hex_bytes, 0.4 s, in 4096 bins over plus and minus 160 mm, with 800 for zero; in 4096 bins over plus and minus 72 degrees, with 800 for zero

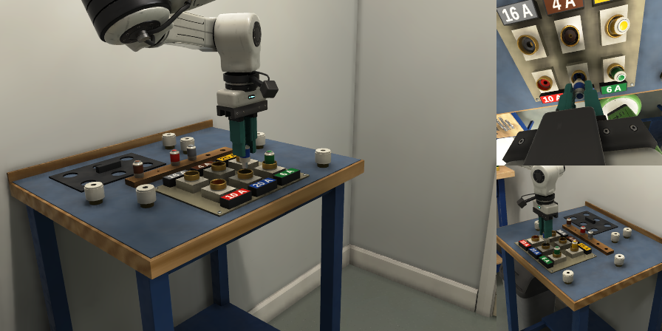R -18 287 947, 0 100 1, 69 -1 73, 20. Base. Camera 373, -1 32 95, 100 3 0

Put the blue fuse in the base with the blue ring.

8097FF8B9800800800D9A800800800
